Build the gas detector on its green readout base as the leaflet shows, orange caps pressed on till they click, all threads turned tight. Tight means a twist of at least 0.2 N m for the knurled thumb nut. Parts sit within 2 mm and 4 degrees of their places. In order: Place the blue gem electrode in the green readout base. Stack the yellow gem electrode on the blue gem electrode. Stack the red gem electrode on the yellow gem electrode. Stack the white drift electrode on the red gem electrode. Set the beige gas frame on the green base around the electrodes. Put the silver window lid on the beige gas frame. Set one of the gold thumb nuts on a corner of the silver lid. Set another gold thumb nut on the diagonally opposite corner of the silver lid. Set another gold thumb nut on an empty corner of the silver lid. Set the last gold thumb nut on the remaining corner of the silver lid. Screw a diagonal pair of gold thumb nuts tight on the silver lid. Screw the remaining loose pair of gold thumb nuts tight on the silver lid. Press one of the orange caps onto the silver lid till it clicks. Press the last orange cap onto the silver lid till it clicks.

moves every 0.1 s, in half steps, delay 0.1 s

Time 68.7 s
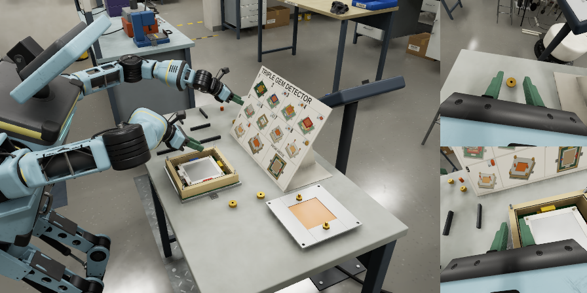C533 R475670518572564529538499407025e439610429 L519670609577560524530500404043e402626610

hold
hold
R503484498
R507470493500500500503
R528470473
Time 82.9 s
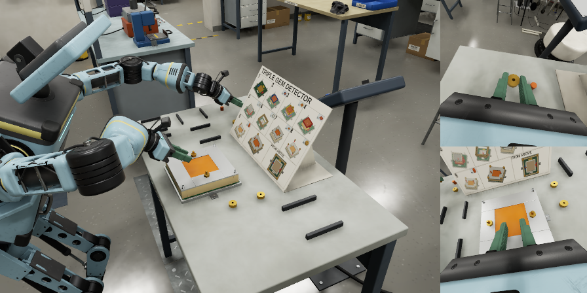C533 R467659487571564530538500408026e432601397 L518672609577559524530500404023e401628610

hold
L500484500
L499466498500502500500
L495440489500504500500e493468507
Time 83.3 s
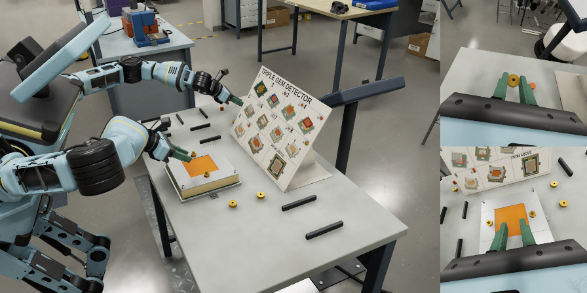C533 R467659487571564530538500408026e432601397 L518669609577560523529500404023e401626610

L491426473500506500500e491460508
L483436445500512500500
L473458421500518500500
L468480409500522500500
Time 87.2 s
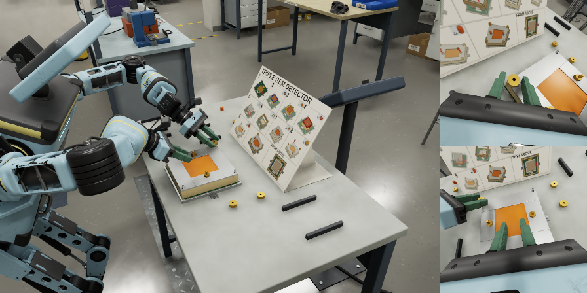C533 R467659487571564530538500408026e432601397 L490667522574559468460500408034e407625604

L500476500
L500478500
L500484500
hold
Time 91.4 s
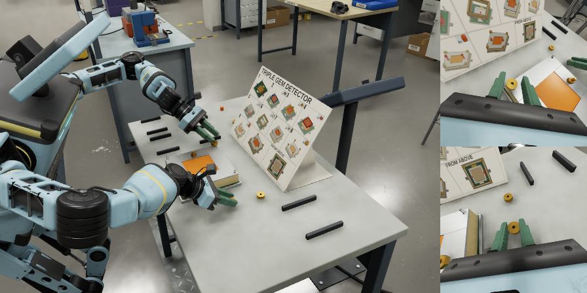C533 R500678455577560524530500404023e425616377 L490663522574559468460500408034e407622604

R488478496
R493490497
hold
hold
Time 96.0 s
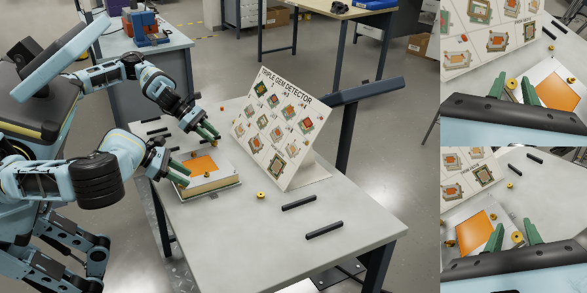C533 R472665465580560499499500400042e431607392 L489663522574559468460500408034e407621604

R595510494500482500500e490514471
R601508492500482500500e492510479
R602508494502482499500e497506490
R600508495502482499500
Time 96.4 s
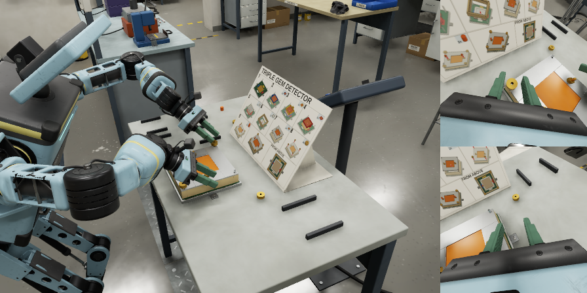C533 R494667464579560510512500401042e430609388 L489663522574559468460500408034e407621604

R600508495500482500500
R600510495500482500500e509512515
R591514496502482499500e512508520
R575522496502484499500
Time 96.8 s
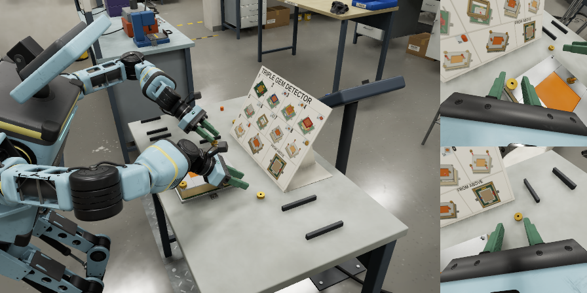C533 R515669463577560521525500403042e432612391 L490663522574559468460500408034e407621604

R544532499
R519534500
R504522500
R500506500
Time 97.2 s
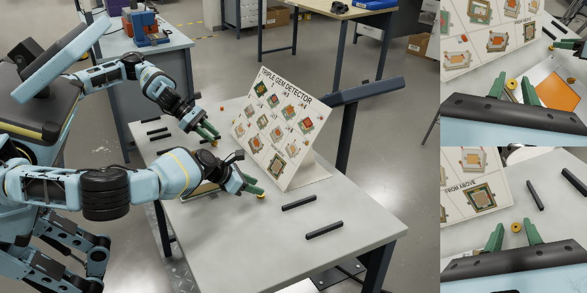C533 R522675463576560523529501404042e434616393 L490663522574559468460500408034e407622604

hold
hold
R508514502500498500500
R516528504
R515534505
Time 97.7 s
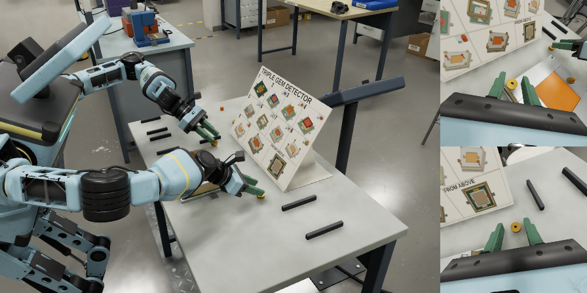C533 R523677463576560524530501404042e434619395 L489663522574559468460500408034e407622604

R509530504499500498500
R503520501
R500508500
Re500492504
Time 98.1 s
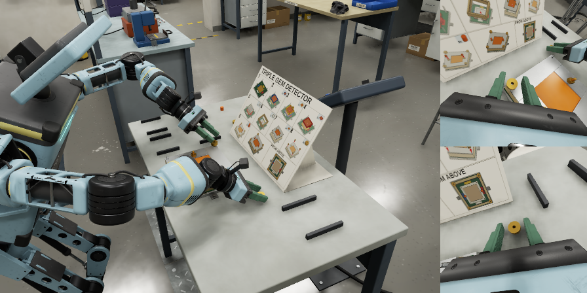C533 R524683464577560524530500405042e435622396 L490663522574559468460500408034e407622604

hold
hold
R500504500499500503460
R500498500500500500460
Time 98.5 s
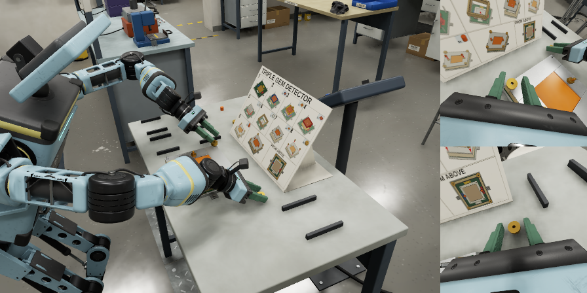C533 R524683464576560524530500404042e435621397 L489663522574559468460500408034e407621604

R500498500500500500462
hold
R500500500
R498492501
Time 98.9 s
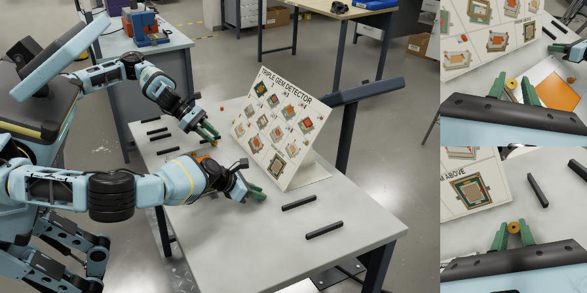C533 R524683464576560524530500404024e435621397 L489663522574559468460500408034e407621604

R497482499
R491470496
R484466496
R484470496
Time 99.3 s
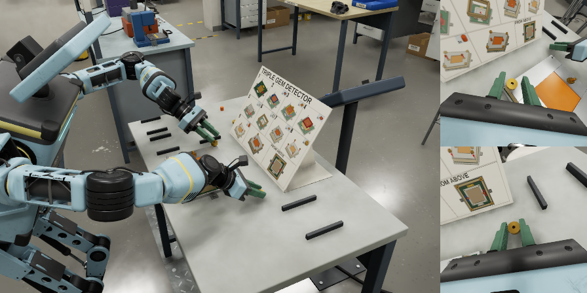C533 R523678464576560524529500404024e434617394 L490663522574559468460500408034e407621604

R486480497
R493488497
hold
hold
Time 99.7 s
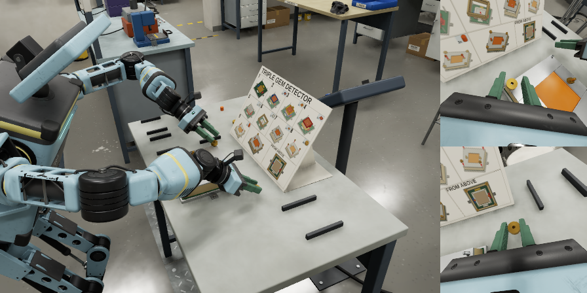C533 R521674463576560524529500404024e433616392 L490663522574559468460500408034e407621604

hold
R500488500
R498472504
R487456517e498470504
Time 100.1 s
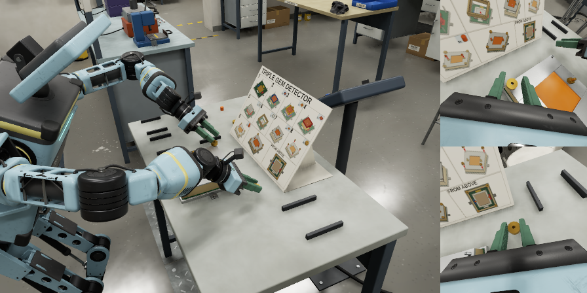C533 R520671463576560524529500404024e433614392 L490663522574559468460500408034e407621604

R476452533e501468509
R462468553e503474520
R452488567e508490525
R451500565e512500530
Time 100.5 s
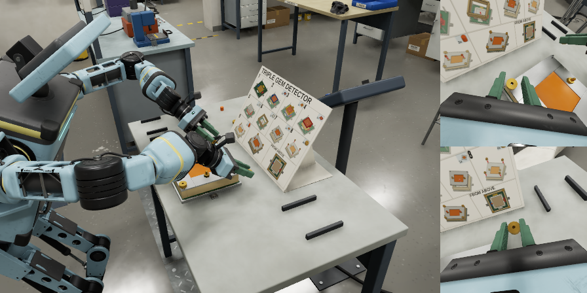C533 R512665474576560524530500404024e434609396 L489663522574559468460500408034e407621604

R459500556502500499500e509498527
R472506538e508498525
R485510521e507506515
R494510509e503508505
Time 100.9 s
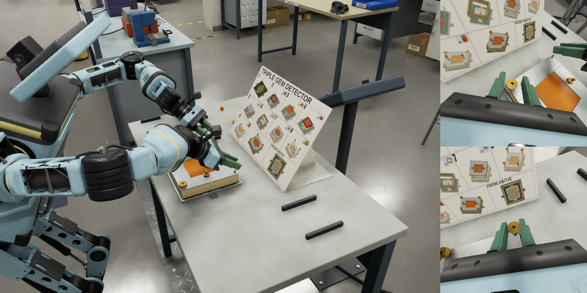C533 R505666482577560524529500404024e435609401 L489663522574559468460500408034e407621604

Re501502502
hold
hold
R500508500
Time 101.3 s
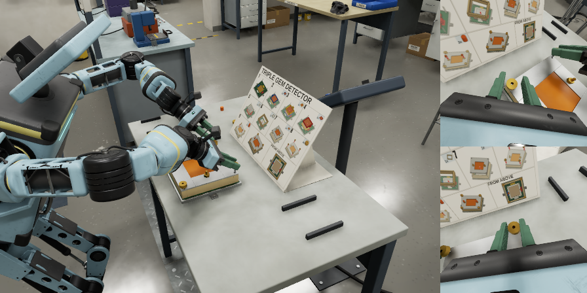C533 R505666483576560524530501404024e435610401 L489663522574559468460500408034e407621604

R500514500
R500518500500502500500
R500516500
hold
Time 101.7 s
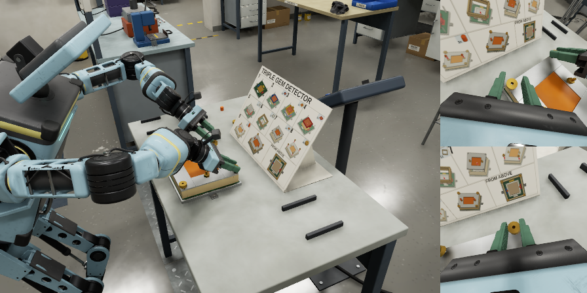C533 R505669483577560523528500404024e436612402 L490663522574559468460500408034e407621604

R498502501
hold
hold
R500502500500498500510
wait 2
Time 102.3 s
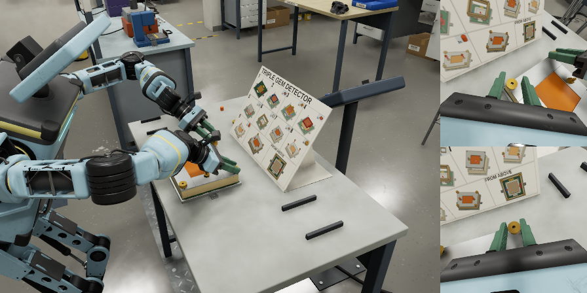C533 R505670483577560524529500404034e436612401 L489663522574559468460500408034e407621604

hold
R500492500
R500482500
R500476500
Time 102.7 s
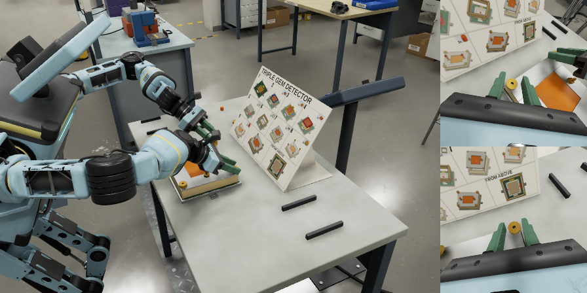C533 R505669483577560524529500404034e436612401 L490663522574559468460500408034e407621604

R500474500
R500480500
Re499486505
hold
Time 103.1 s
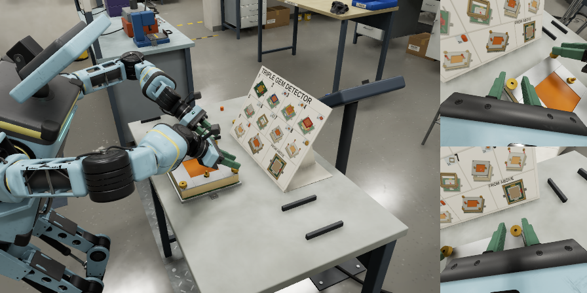C533 R505664483577560524529500404034e435609401 L490663522574559468460500408034e407621604

hold
hold
L500484500
R500500500 L502466503500498500500
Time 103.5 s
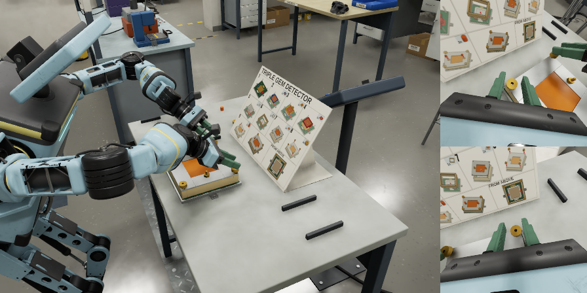C533 R505664483577560524529500404034e435608401 L490662522574559468460500408034e407621604

L507448524501492502500
L516442549502484503508
L526460573502476503500
L534486594502468503500e485484514
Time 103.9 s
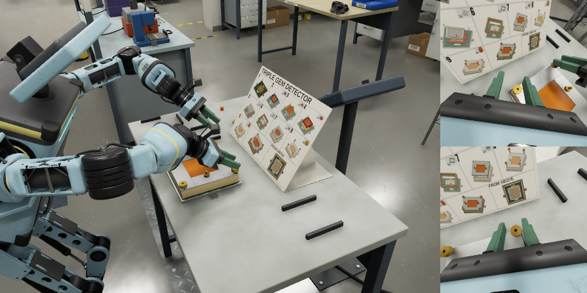C533 R505664483577560524529500404034e435608401 L493651532576561477471500404042e404615606

L536500605501466506500
L535500603501466506500
L534500601500466504500
L534502601500466504500e494498506
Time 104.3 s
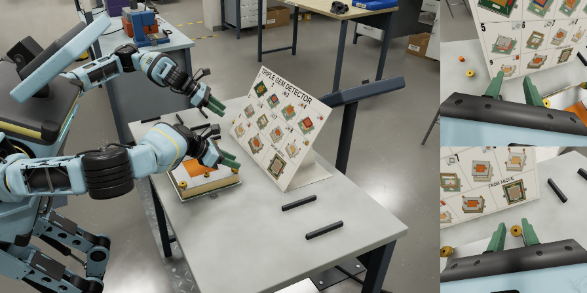C533 R505664483577560524529500404034e435608401 L499651552577564495493500400042e402614609

L534506601500466504500e498496501
L532510598500466504500e500502500
L527532591500470504500e507512496
L522556575500476504500
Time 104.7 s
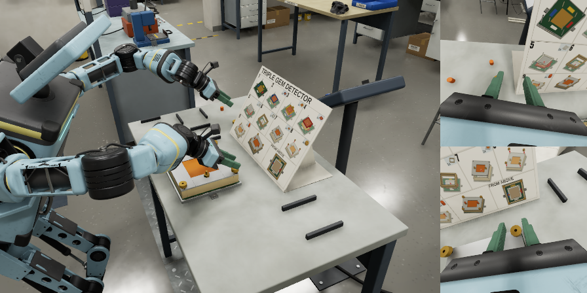C533 R505664483577560524529500404034e435608401 L507654577573567516521500402042e402615609

L516576549499484503500
L507586524500492500500
L501568506500496500500
L500544500
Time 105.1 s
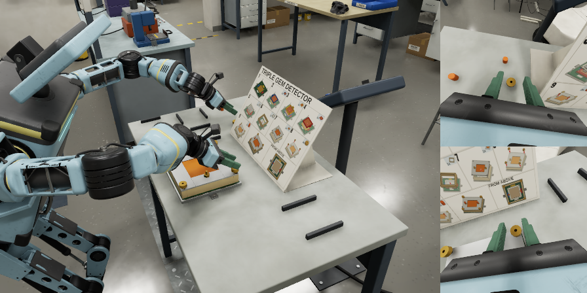C533 R505664483577560524529500404034e435608401 L509671584570568521529500404042e403623608

L501520497
hold
L500500500
hold
L501502502
L508514502
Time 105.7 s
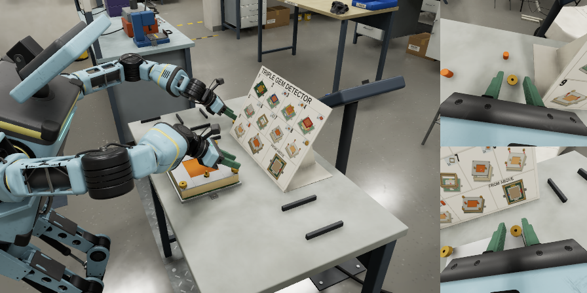C533 R505664483577560524529500404034e435608401 L509674584570568521529500404042e403625608

L515526502499500498500e510508489
L514534503e508510490
L507534500
L503522501
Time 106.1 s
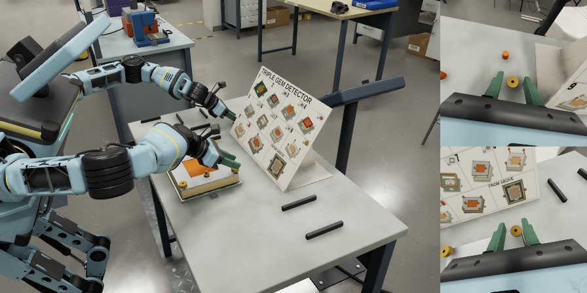C533 R505664483577560524529500404034e435608401 L512680585571568521529499404042e405627606

hold
hold
L498500501500500500460
L498500501500500500460
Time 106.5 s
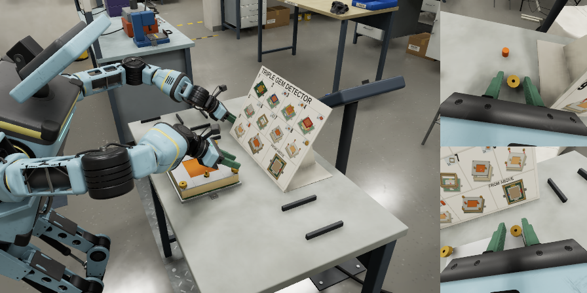C533 R505664483577560524529500404034e435608401 L512681585571567521529499404042e405628606

L500500500500500500463
hold
L500498500
L499490498
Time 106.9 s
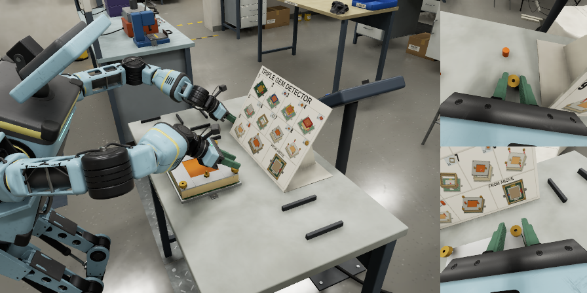C533 R505664483577560524529500404034e435608401 L512681585571567521529499404023e405628606

L497480499
L492470498
L486464497
L485468495
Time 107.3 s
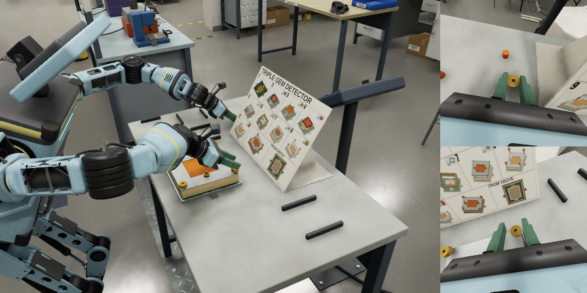C533 R505664483577560524529500404034e435608401 L510676584571567521529499404023e404625608

L486480497
L493488497
hold
L500500500
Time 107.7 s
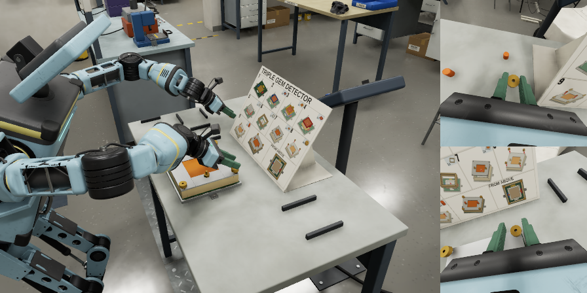C533 R505664483577560524529500404034e435608401 L508672584571567521529499404023e403624609

hold
L500498500
L499482498
L496464493500502500500
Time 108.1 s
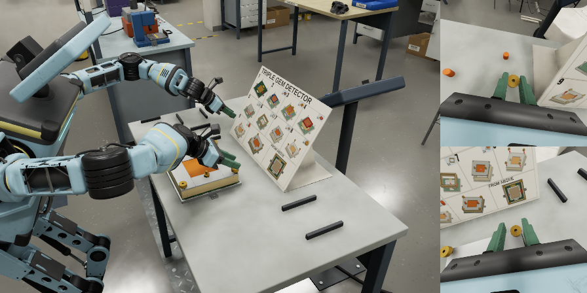C533 R505664483577560524529500404034e435608401 L508672584571568521529499404023e403623609

L477456470500512500500e485476514
L458456443500522500500e478474521
L444472427501528502500e474484523
L435490416501532502500e480494517
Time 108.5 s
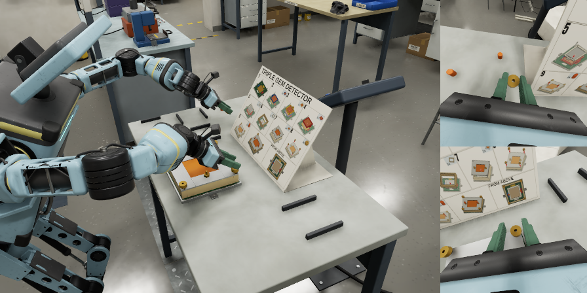C533 R505665483577560524529500404034e435609401 L502663575573567513518500402023e399619612

L432500408500536500500e478494518
L430506409500536500500e486494511
L431502411498534501500
L430500409498534501500
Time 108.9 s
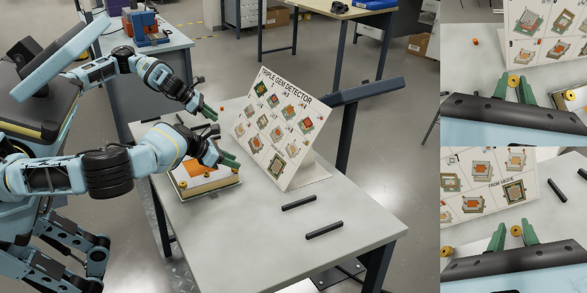C533 R505664483577560524529500404034e435608401 L487663555574567494492500400023e395618615

L431500411500534500500
L431502411501536502500
L429502410501536502500e509494492
L430500412500534500500e513490487
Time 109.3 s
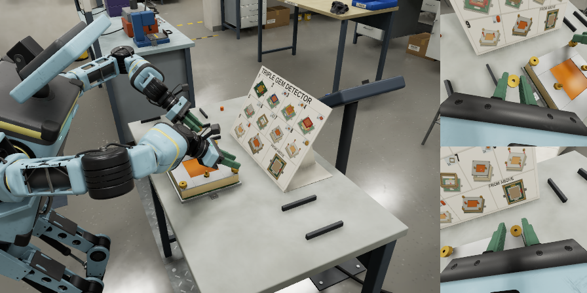C533 R505664483577560524529500404034e435608401 L473663537570568478469501405023e395618615

L429500410498536501500e517496485
L430500412498534501500e523496477
L430500416500532500500e524496478
L438500425500530500500e525498475
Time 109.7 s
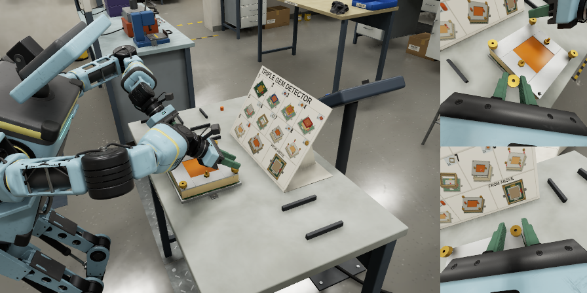C533 R505664483577560524529500404034e435608401 L456663515561568458443501418023e401617610

L458510446500522500500e521504480
L478516471500512500500e513508487
L491510489
hold
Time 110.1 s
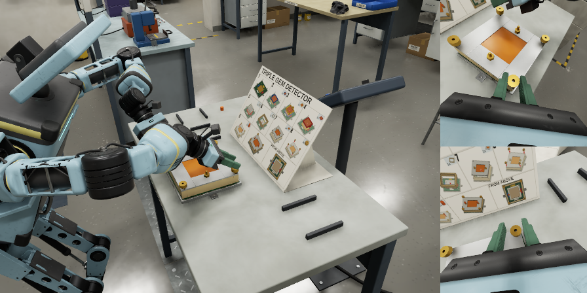C533 R505664483577560524529500404034e435608401 L448665505554568451432501427023e404618607

hold
hold
L500506500
L502512499
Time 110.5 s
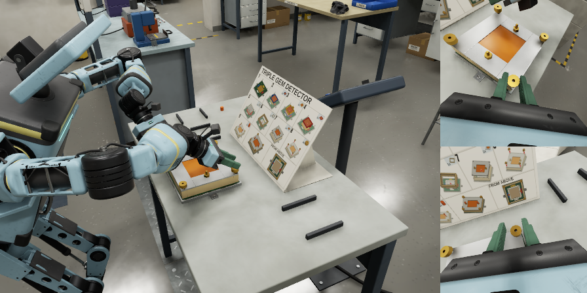C533 R505664483577560524529500404034e435608401 L448666505554568451432501427023e404618607

L502516499
L500516500
hold
L500502500
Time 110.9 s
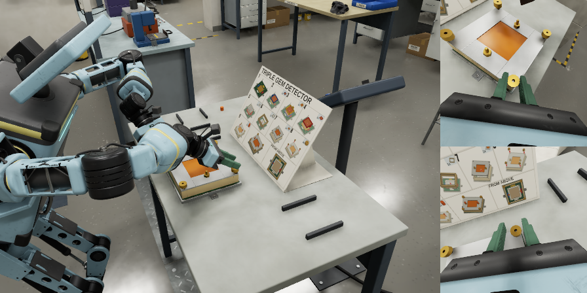C533 R505664483577560524529500404034e435608401 L448669505554568450432501427023e405621607

hold
hold
L500500500500500500511
hold
L500500500
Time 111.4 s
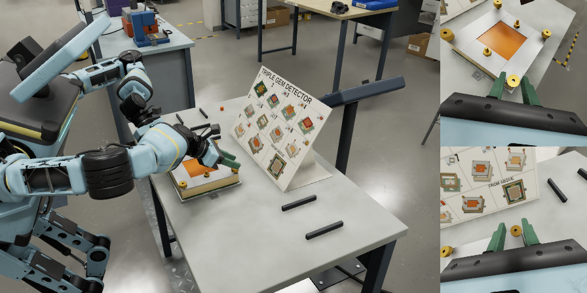C533 R505664483577560524529500404034e435608401 L448669505554568450432501427034e405621607

hold
L500494500
L500484500
L500478500
L500476500
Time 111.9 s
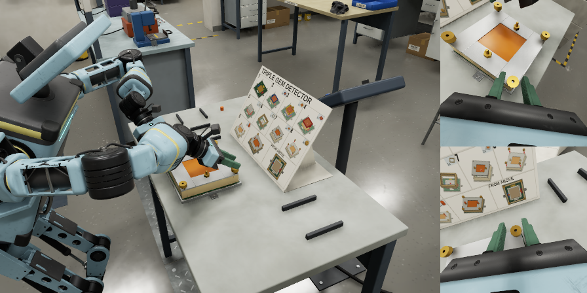C533 R505664483577560524529500404034e435608401 L448666505554568451432501427034e404619607

L500480500
Le498486501
hold
hold
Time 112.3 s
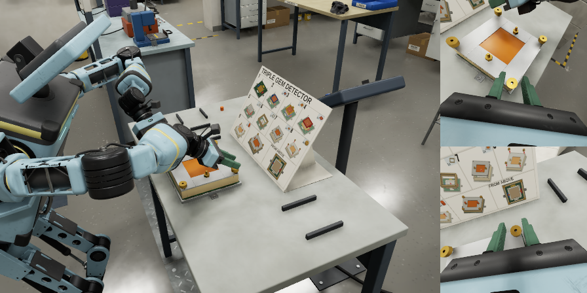C533 R505664483577560524529500404034e435608401 L448663505554568450432501427034e404616607

hold
R498488501499496503500 L501490502502494503500
R495480503498488504500 L501480502503488505500
R489484505497476507500 L502484503506476506500
